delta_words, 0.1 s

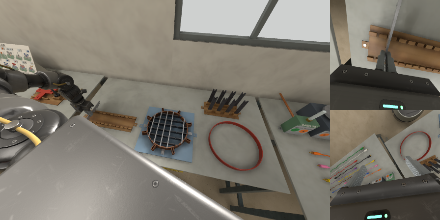R 596 231 6, 0 100 0, -87 0 50, 110. L -510 645 453, 0 100 0, 98 0 -20, 5. Base. Head 30 53. Camera 692, 0 80 60, 100 0 0

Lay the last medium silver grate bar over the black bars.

R right 1 near 1 tipaway 0 L right 10 up 33 near 2 tipaway 0 close 4 B500500500
